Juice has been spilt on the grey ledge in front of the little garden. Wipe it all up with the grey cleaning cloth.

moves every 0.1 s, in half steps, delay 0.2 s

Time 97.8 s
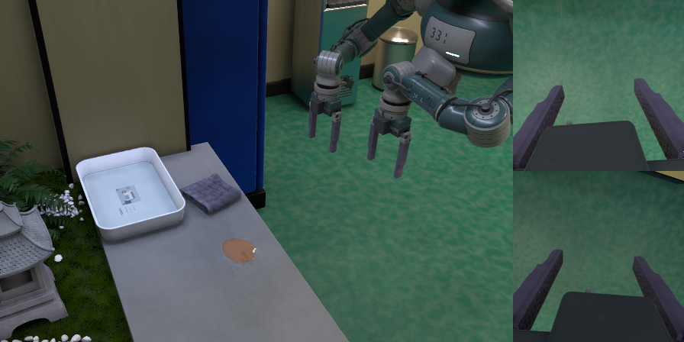C535 R544707579500600500444500583080e571650627 L575693529500600500445500583080e608636485

hold
R490492501
R474482501500502503500
R452466502498506504500
R433454502498510507500
R420444503497512508500
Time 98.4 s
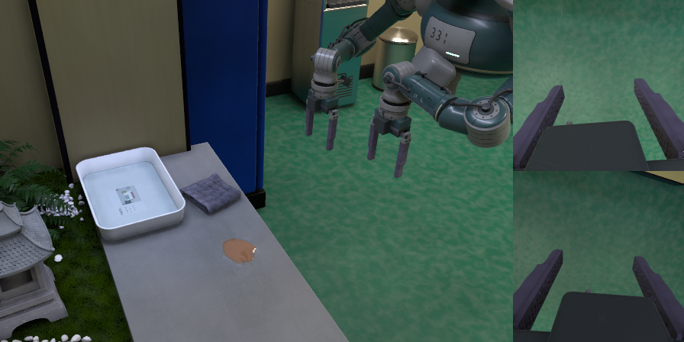C535 R540705579499600500445500583080e570650627 L575693529500600500445500583080e608636485

R415440502496514511500e455470491
R412436502495516512500e452464494
R410436503496516514500
R410436503496518514500e457464487
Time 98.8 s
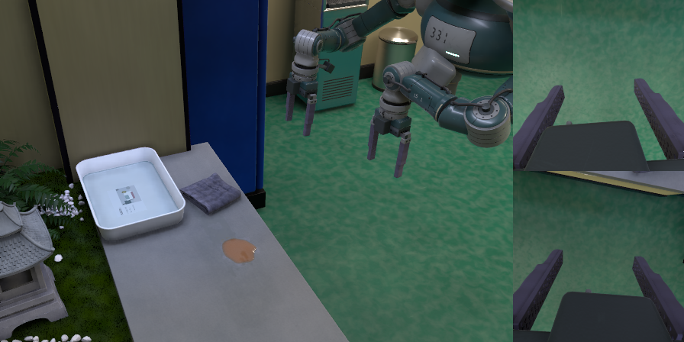C535 R523693580492600498453498588080e562645625 L575693529500600500445500583080e608636485

R410436503495518515500e459460486
R410438503495518515500e465466480
R410436503495518515500
R410436503495518515500
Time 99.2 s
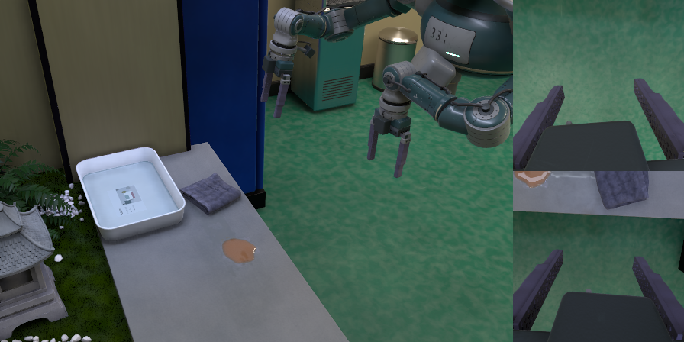C535 R504679580482598496465498594080e552637622 L575693529500600500445500583080e608636485

R410436503496516514500
R412438502496516514500
R412438502496516514500
R415440502496514511500
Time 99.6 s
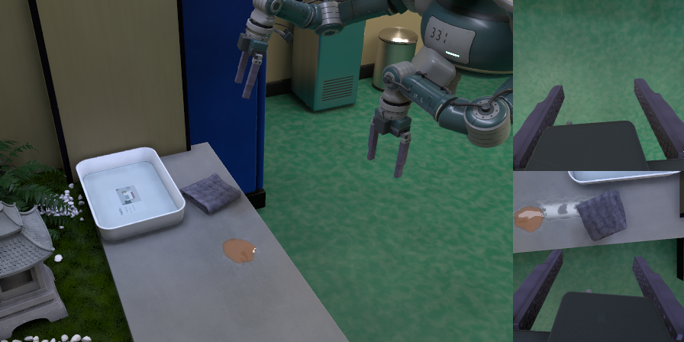C535 R485666581473596495477499597080e545630615 L575693529500600500445500583080e608636485

R420444503496512511500
R434454504498508510500
R452466502
R473482499501502504500
